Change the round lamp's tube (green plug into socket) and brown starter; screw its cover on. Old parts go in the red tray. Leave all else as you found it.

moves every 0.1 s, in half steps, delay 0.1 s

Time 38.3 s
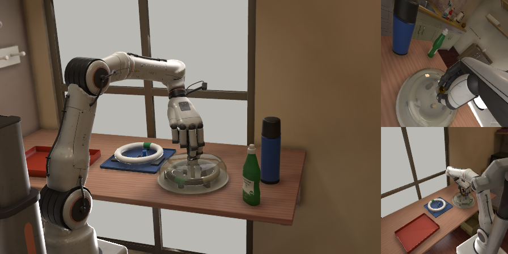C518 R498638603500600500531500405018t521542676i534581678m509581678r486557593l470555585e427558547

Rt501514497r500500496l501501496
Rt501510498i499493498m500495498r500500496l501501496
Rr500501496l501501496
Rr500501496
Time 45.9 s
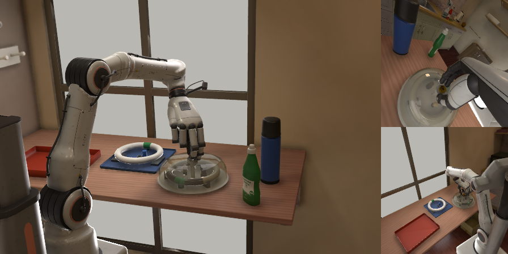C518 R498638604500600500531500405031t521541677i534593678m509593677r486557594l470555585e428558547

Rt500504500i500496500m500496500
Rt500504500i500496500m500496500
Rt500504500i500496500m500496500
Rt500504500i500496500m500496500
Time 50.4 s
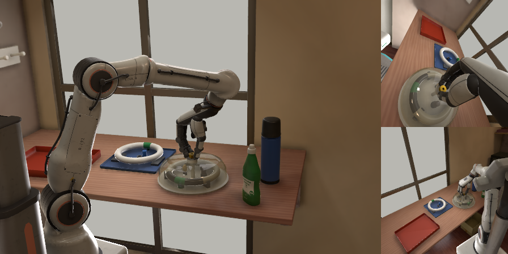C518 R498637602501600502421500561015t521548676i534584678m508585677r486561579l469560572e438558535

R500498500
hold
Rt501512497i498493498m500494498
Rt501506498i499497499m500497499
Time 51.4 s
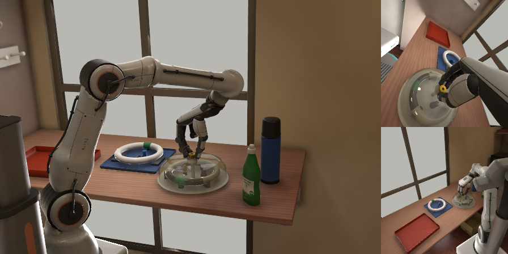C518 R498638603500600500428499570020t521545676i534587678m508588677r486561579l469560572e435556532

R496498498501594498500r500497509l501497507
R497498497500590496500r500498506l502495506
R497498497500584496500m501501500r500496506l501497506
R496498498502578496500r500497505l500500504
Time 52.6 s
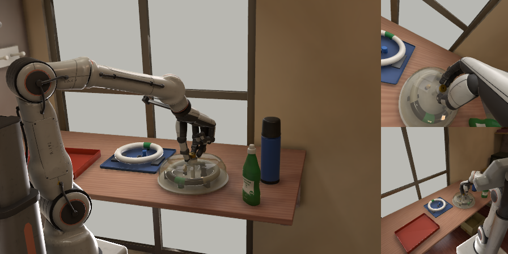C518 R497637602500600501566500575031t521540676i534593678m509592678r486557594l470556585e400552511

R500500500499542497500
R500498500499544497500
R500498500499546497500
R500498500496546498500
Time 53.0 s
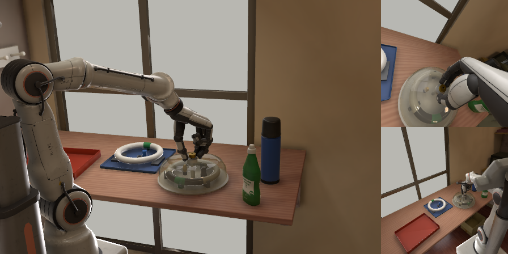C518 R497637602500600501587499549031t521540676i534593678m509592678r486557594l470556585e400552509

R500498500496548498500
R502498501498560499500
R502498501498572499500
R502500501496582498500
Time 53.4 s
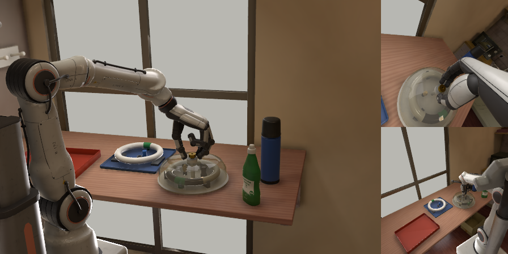C518 R497637603500600501600500510031t521540676i534593678m509592678r486557594l470556585e406551513

R502500501496592498500
R502498501496598498500
R499498502496598500500
R499500502497600501500
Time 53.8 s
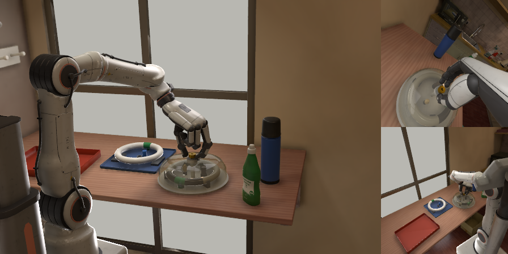C518 R498637603501600501583500444031t521540676i534593678m509592678r486557594l470556585e417553531

R499502502497602501500
R500502500497582503500
R500502500497542503500
hold
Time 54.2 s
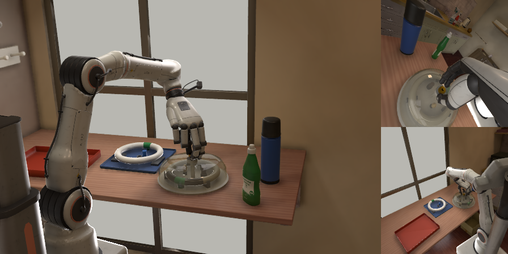C518 R498637603501600500532500405032t521540676i534593678m509592678r486557594l470556585e427558546

hold
hold
Rt500505500i500495500m500496500
hold
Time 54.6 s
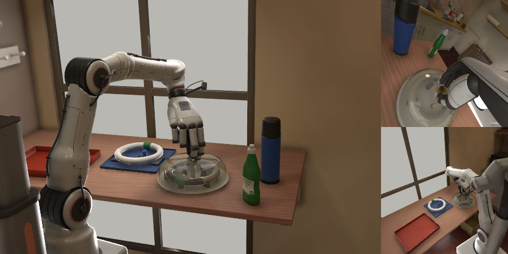C518 R498637603500600500532500405030t521541676i534592678m509592678r486557594l470556585e427558547

Ri500494500m500496500
Rt500499500i500494500m500496500
R501500498502498501500i500494500m500496500
R501500498502492501500i500494500m500496500
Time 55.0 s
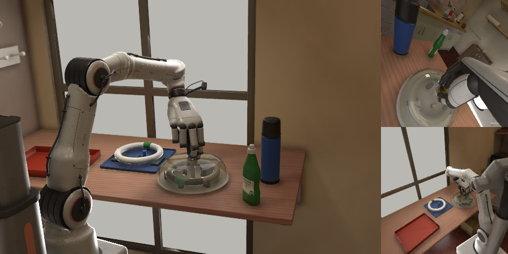C518 R498638603500600500532500405021t521542677i534584678m509586678r486557594l470556585e427558547

R499498497500458500500i500494500m500496500
R499498497500422500500i500499499m500495500
R497498497500404500500t501505499i499497498m500499499
R497498497502402501500t501512497i498495498m499498498r500501497l501500497
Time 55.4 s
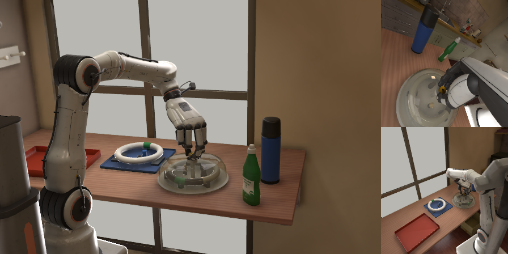C518 R498638603499600499573500431019t522541677i534581678m509582678r486557594l470556585e419553535

R496498498502400501500t500518495i498491497m499496497r500500496
R497498497502402501500t500518495i498490497m499495498r500500496l501501496
R496500494503408499500m500495498r500500496l501501496
R496500494504416500500t500516496i497489496r500500496
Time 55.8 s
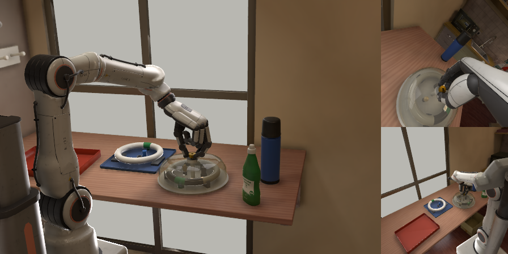C518 R498637603499600498600500496016t522545676i535582678m508582677r486557589l470557580e408551517

R496500494504426502500r500500496l500501497
R498500495502440501500i497488496r499501496l500501497
R499500493502450501500
R499502493502454501500t500514496m500494498r500501496l500501497
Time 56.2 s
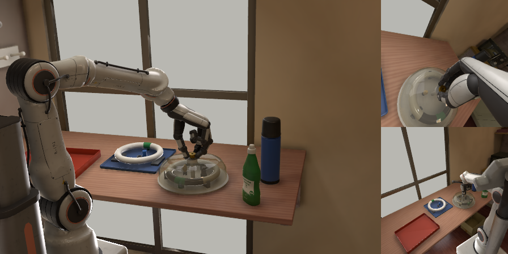C518 R498637603500600499590501543015t522546676i534583679m509583677r486558584l470558576e402552510

R498502495502454501500
R498502495502454501500t500513496i497487495r500501497l500501497
R499502493502456501500
R499502493501456503500i497487496m500493497r499502498
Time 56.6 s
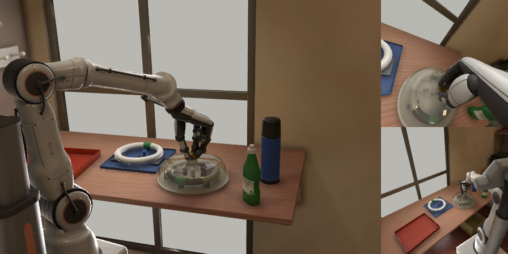C518 R498637603501600499570500571015t521546676i534583678m509583677r486558581l469559573e400552511

R498500495501454503500
R500500496501454503500
R500500496501450503500r500502499
R500500496501448503500
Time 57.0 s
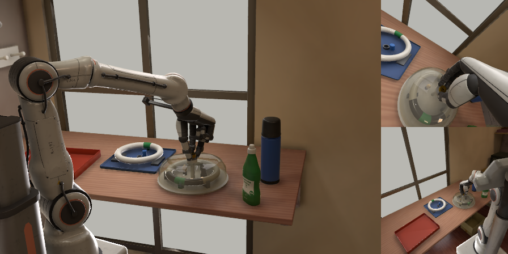C518 R498637603502600499541500591015t520546676i534582679m509583677r486560579l469559573e404551515

R500500496501448503500
R500500496501440503500
R502498496501432503500
R502498496499424502500
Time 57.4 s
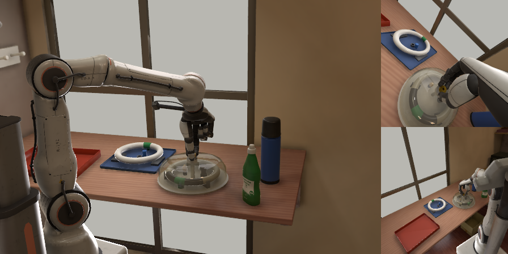C518 R498637603502600500498500600015t519546676i534582679m509583677r486561579l469559573e414551521

R502498496498416504500
R503498497498412504500
R503496497498408504500
R503496499498410504500t504514496
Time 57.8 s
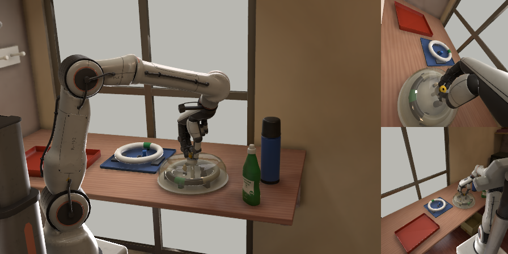C518 R498637603502600501437501578015t519546676i534582679m509583677r486561579l469559573e432555531

R504496500498440504500
hold
hold
hold
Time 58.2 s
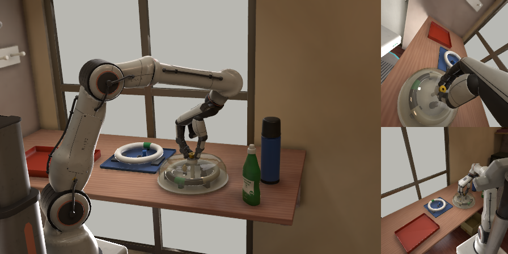C518 R498638603501600501419500559015t521546676i534582679m509583677r486561579l469559573e439558536

R499498497500500500500
hold
hold
hold
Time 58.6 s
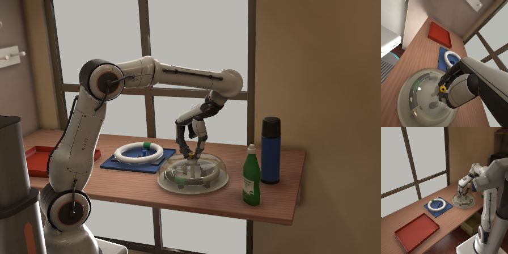C518 R497638603501600501419500559015t521545676i534581679m509583677r486561579l469559573e439558536

R498498499
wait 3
R501498498t502511497i498491497m499495498
R503496497t501504499i499497499m500498499
R503496497498502499500t500499500i500501500m500501500
R501498498498508499500t500498500i500501500
R499498497501542498500t500498500i500501500m500501500
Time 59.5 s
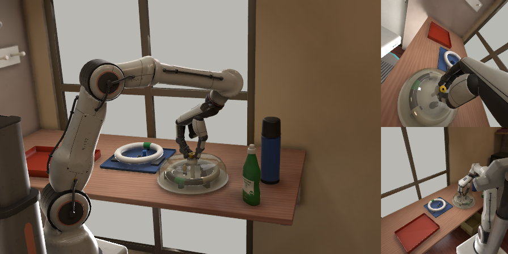C518 R498638603501600500420501560018t521545676i534584679m509585678r486561579l469559573e439558535

R499500497501578498500t500497500i500501500m500502500
R497498497501592498500t500494500i499506499m500506500r500499502l500499502
R498498499501592498500t501496500i500512499m500508500l500500504
R498498499502588496500t501499500i499511498m500508500r500497508l500499505
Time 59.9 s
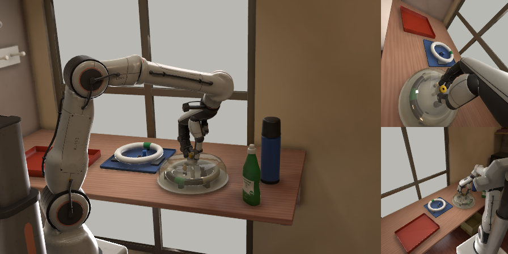C518 R498638602500600499463501593027t520540676i534587678m509589677r486560580l469559574e423553526

R496500498502580496500i500504500m500504501r500498506l500499505
R496500498502572496500i500499500m500500501r500496506l501497507
R498498499502564496500m500498500r500498505l502498504
R498498499500556496500i500498500l501498504
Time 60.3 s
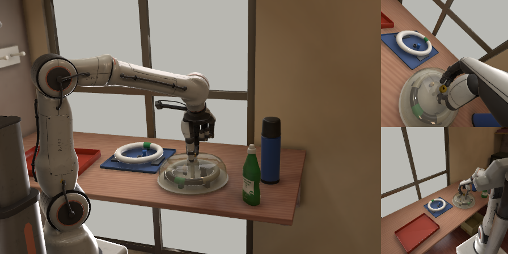C518 R498638602499600499520501598033t521540676i534594678m509594678r486556588l469556581e408551518

R498500499500552496500t500500501r500500503l501500502
R498500499500550496500r500501502l500500502
R498498499499548497500r500501502
R497498501499544497500r500501502
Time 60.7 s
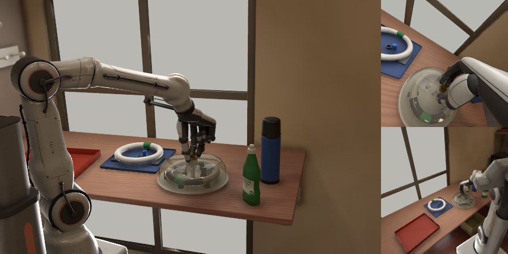C518 R498638602500600499556500583032t521540677i534593678m509593678r486556592l470556584e401552512

R497500501499544497500
R500500500499544497500
R500498500499544497500
R500498500499546497500
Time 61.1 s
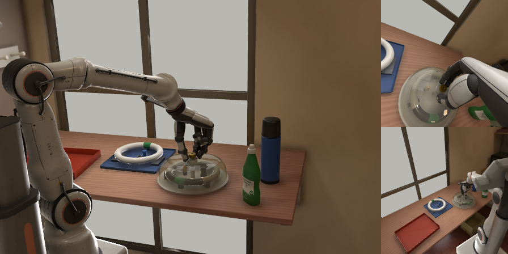C518 R497638602500600500580500560032t521540677i534593678m509593678r486557594l469556585e400552509

R500498500499548497500
R500498500498548499500
R500500500498554499500
R502500501496566498500
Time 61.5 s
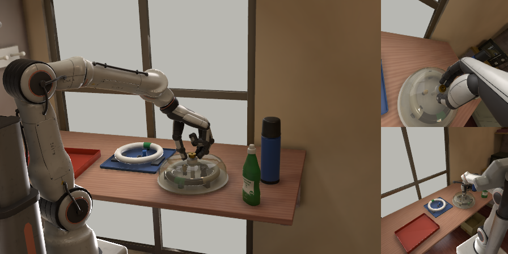C518 R497637602500600501596500527032t521540677i534593678m509593678r486557594l469556585e403552511

R502498501496578498500
R501498503496590498500
R501500503496596498500
R501500503498598499500
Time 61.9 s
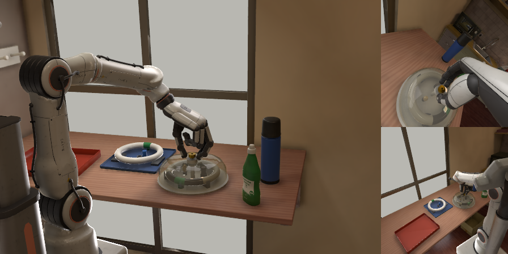C518 R497637603500600501594500467032t521540677i534593678m509593678r486557594l469556585e413551524

R500500500497600501500
R500500500497600501500
R499502502497594501500
R499502502497560503500
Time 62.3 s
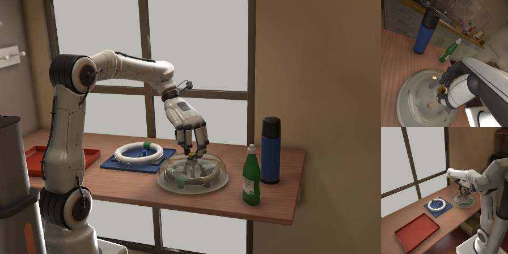C518 R498637603501600501547501412032t521540677i534593678m509593678r486557594l469556585e425556544

hold
hold
R499500497500500500500
hold
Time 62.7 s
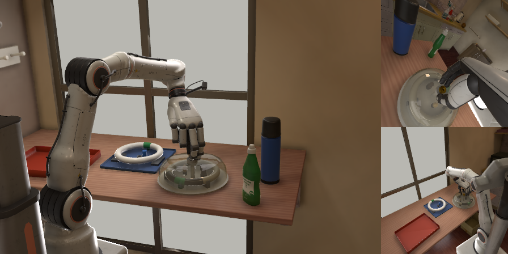C518 R498637603500600500531500405032t521540677i534593678m509593678r486557594l469556585e427558547

hold
Rt500504500i500497500m500498500
R499498497500498500500t500506500i500495500m500495500
Rt500506500i500495500
Rt500506500i500495500m500495500
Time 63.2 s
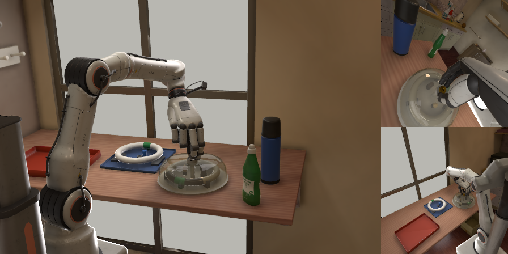C518 R498637603500600500532500405023t521544677i534588678m509589678r486557594l469556585e427558547

R500500500500498500500t500501499i500495500m500495500
R501500498500492500500t500500499i500495500m500495500
R500500496500460500500i500495500m499500500
R499498497501424503500i500494500m500501500
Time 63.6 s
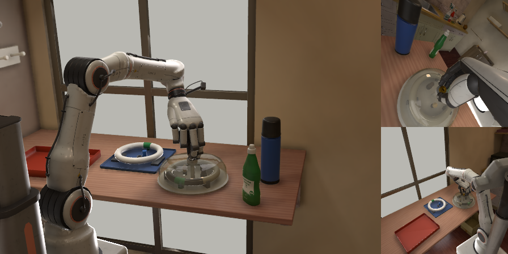C518 R498638603500600500544500410019t521543677i534583678m509585678r486557594l469556585e425556544

R497498497502404501500i500499500m500499500
R497500497502400501500t500508498i499497498m500496498r500500499l501500499
R495500496502398501500t500515496i498495497m500493497r500500496l501500496
R497500497503402499500t500519495i498491497m500492497
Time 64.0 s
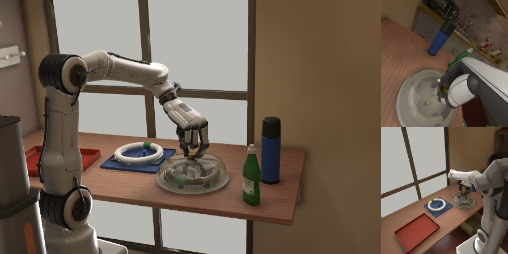C518 R498638603499600499593501463017t523544676i534582678m509583677r486557592l470556583e413552525

R498498495503410499500r500500496l501501496
R498500495503416499500r500500496l501501496
R498500495503426499500t499516495r500500496
R498500495502440501500r499501496l500501497
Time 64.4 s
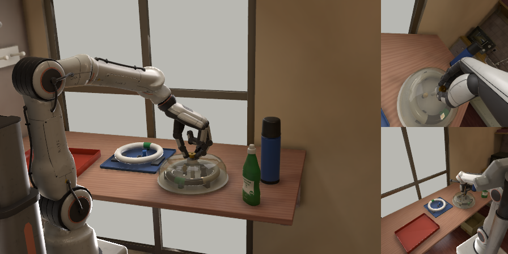C518 R497637603500600499597500526016t523546676i534583678m509583678r487557587l470557578e404552511

R498502495504452502500i498490496r499501496l500501497
R498502495504454502500
R498502495502454501500t498515495r500501496l500501497
R498502495502454501500
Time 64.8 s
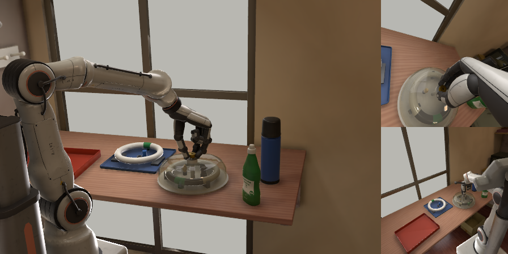C518 R497637603501600499581500558015t523546676i534583678m509584678r486557582l469558575e400552510

R500502496501456503500
R499502497501456503500t498514496r500502499l500501499
R499500497501456503500
R498500495501454503500
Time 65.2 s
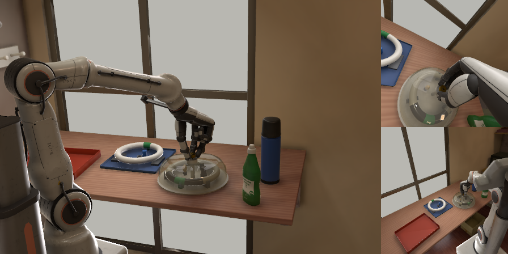C518 R498637603502600499558500582016t523546676i534583678m509584678r486559580l469560573e401552512

R500500496503450503500t498515496r499502499
R499500497503448503500
R499500497501448503500
R499500497501440503500
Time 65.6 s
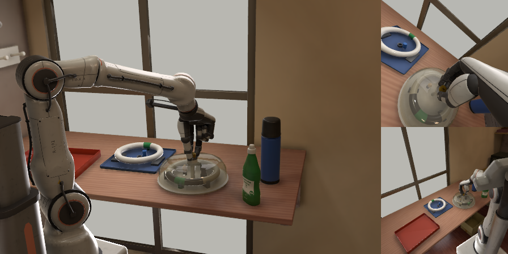C518 R498637603502600500523500597016t522546676i534582678m509584678r486561580l469560573e407551517

R501498498500432504500
R501498498500424504500
R501498498500416504500
R503498499498410504500
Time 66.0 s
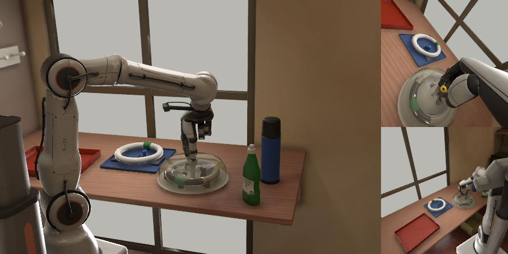C518 R498637602502600500467500594016t521546676i534582678m509584678r486561580l469560573e423553525

R503496499498408504500
R503496499498410504500
R503496499498442504500i498491497m499491496
R502496501498478504500
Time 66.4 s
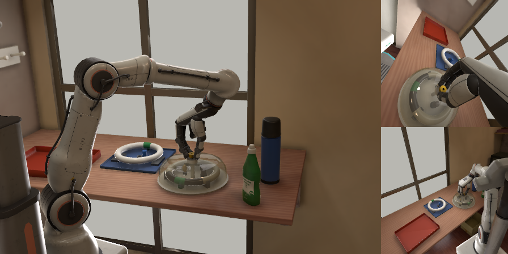C518 R498637602502600501420501560016t521546676i534582678m509584678r486561580l469560573e438558535

hold
hold
hold
Rt500512497i498493498m500493497
R501496498500502500500t500505499i499497499m500497499
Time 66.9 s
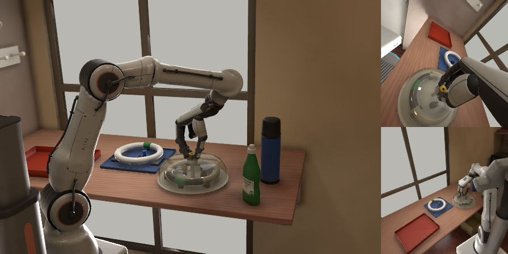C518 R498638602501600500419500558016t521546676i534582678m509584678r486561580l469560573e439558536

Rt500499500i500501500m500501500
R501496498500508500500t500499500m500501500
R501498498500542500500t500498500i500501500m500502500
R499498497498578499500t500498500i500502500m500502500
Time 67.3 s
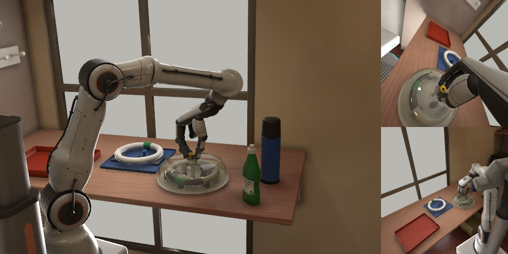C518 R498638602500600500428500569020t522544677i535585678m509586678r486561580l469560573e436557534

R497498497501592498500t500495500i500506500m500505500r500499501l500499501
R496500498502594496500t500496500i499509499m500507500r500496504l501497504
R498500499502588496500t500498500m500507500r500497509l502496506
R498498499502578496500i500503500m500503500r500500507l500499506
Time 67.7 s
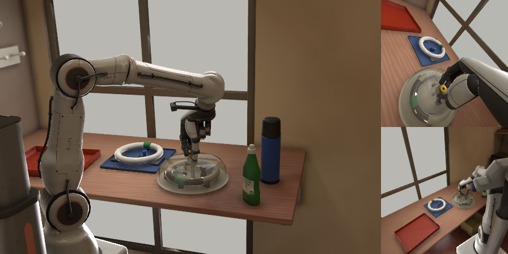C518 R498638602500600499486501599032t521540677i534593678m509593678r486557584l469557576e419552523

R498498499502574496500r500500504l500499504
R496498498502564496500i500499500m500498500r500500503
R496498498502556496500r500500503l501500502
R498498499500552496500r500500503l501500502
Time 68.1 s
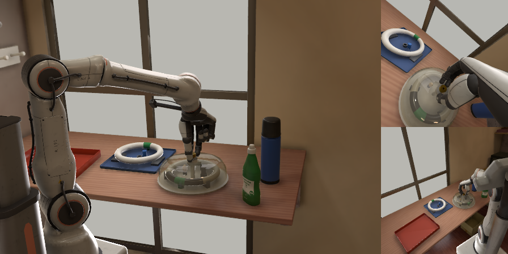C518 R498637602500600500535500594032t521540677i534593678m509593678r486558590l469556581e406551516

R498500499499550497500r500500503l501500502
R498500499499546497500l501500502
R500500500499544497500r500499502l501500502
R500498500499544497500
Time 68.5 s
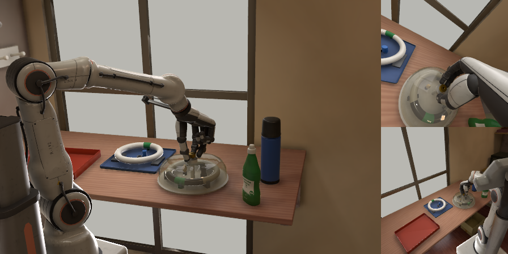C518 R497637602500600500566500576031t521540677i534593678m509592678r486557593l470556584e400552511

R500498500499544497500
R500498500499546497500
R500498500499546497500
R500500500498546499500
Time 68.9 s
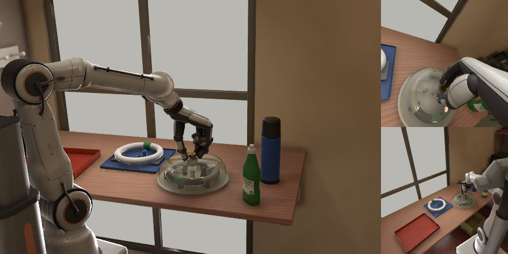C518 R497637602500600501587500549031t521540677i534593678m509592678r486557594l470556584e400552509

R500500500498548499500
R502498501496556498500
R502498501496568498500
R502498501496578498500
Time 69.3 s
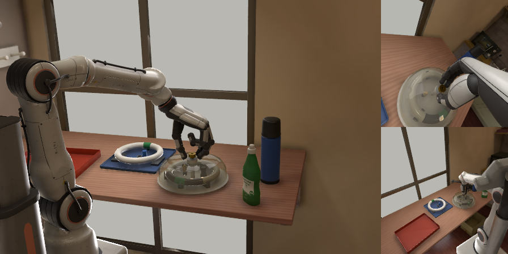C518 R497637602500600501600500508031t521540677i534593678m509592678r486557594l470556584e405551513

R502498501496588498500
R502498501496596498500
R501500503498600499500
R499502502497600501500
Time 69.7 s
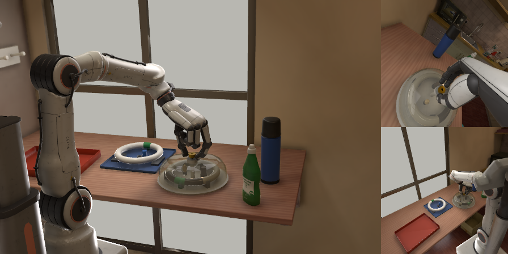C518 R498637603501600502581500442031t521540677i534593678m509592678r486557594l470556584e416552529

R500502500497600501500
R500502500497594501500
R499502502497560503500
hold
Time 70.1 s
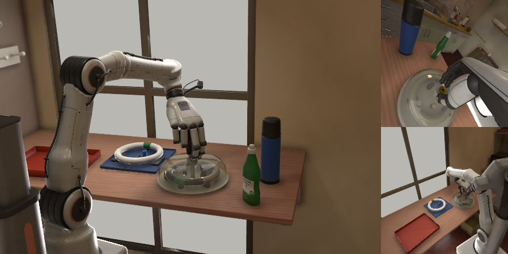C518 R498637603501600501532500405031t521540677i534593678m509592678r486557594l470556584e427557546

hold
hold
Rt500503500i500498500m500497500
R499498497t500505500i500496500m500495500
Rt500505500m500495500
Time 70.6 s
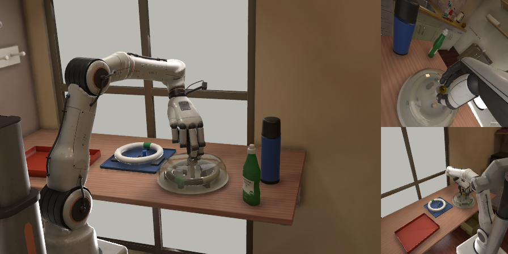C518 R498637603500600500531500405029t522541677i534592678m509591678r486557594l470556584e427558547

R499498497500498500500t500505500i500496500m500495500
Rt499500500i500496500m500495500
R501498498500492500500i500496501m500495500
R501500498500460500500t500499499i500496500m500495499
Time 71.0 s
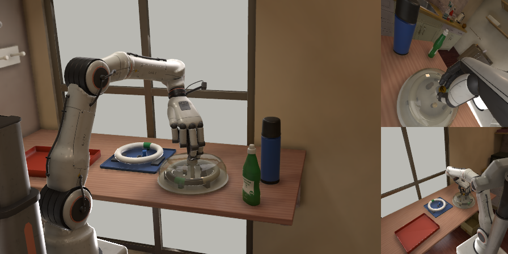C518 R498637603500600500533500406020t521544677i534586678m509584678r486557594l470556584e427558546

R499500497502424501500i500495500m500500499
R497498497502404501500i500494500m500501500
R497498497502400501500i500495500
R497498497503400499500t500505499i499499499m500498500
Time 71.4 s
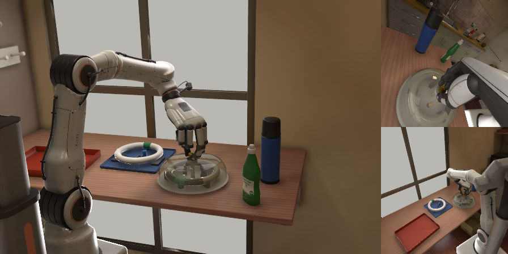C518 R498637603499600499579500438019t522542676i534582679m509584678r486557594l470556584e416552530

R497500497503402499500t500512498i498496498m500495498r500501497l500500497
R497500497503408499500t501518496i498493497m500492497r500500496l501500496
R497500497502416501500i498491497m500493497r500500496
R498500495502428501500t500517495i498489496m500492497r500500496l501501496
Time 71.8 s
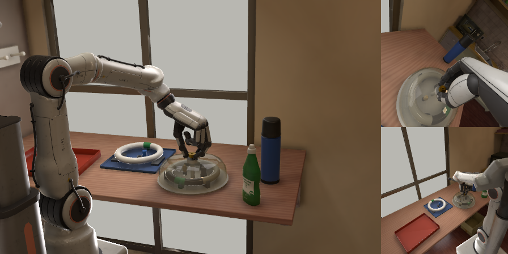C518 R497637603500600499600500505015t523546676i534583679m509582678r486557590l470556581e406551513

R498500495504440502500i498488496r500500496
R498502495504448502500r500501496l501501497
R497502497502454501500t500515496m499491496r500501496l500501497
R497502497502454501500
